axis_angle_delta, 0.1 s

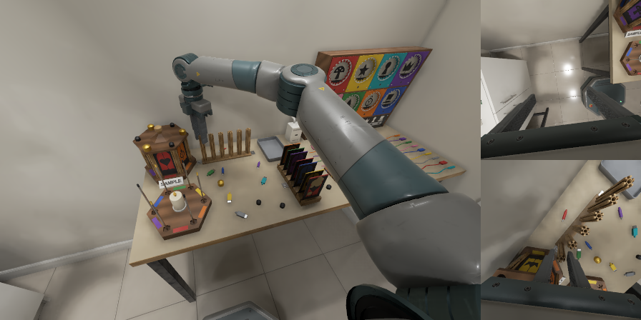R 729 -27 128, 0 0 -100, -86 -51 0, 31. L 458 536 295, 0 0 -100, 0 -100 0, 128. Base. Head -16 42. Camera 136 -21 526, 71 -21 -67, -27 -96 0

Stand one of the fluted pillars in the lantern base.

right position: 0.0 0.0 -0.7; rotation: 0.42 -0.62 0.66 0.1; gripper: 3.1
left position: 0.0 0.0 0.0; rotation: 0.58 -0.82 0.04 0.1
base: 0.0 0.0 0.0
